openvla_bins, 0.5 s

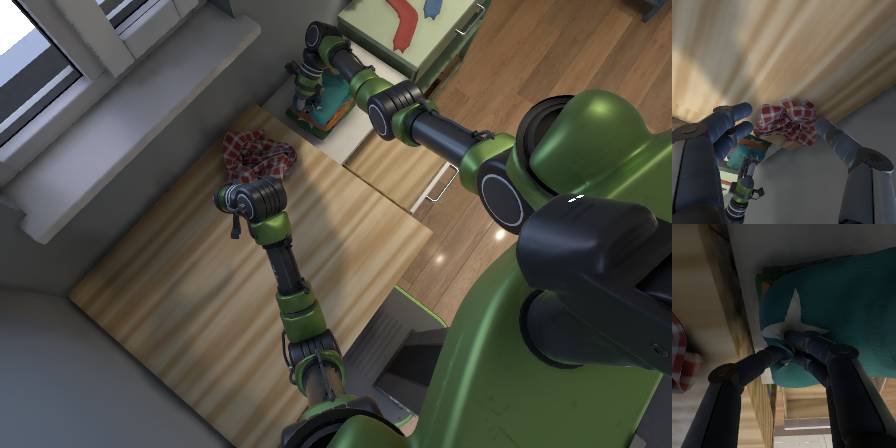R -80 -360 1263, -3 28 96, 60 -76 24, 0, tips 0 -5 141, 12 9 145, -12 10 145. L -218 -52 1006, -3 1 100, -99 -11 -3, 69, tips 0 44 146, 12 -43 146, -12 -42 147. Base. Camera 1918, 3 -28 -96

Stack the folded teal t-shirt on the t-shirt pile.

125 137 143 130 122 130 0 128 128 128 128 128 128 128 128 128 128 128 128 128 128 128 141 128 128 128 128 128 128 128 128 128 128 128 128
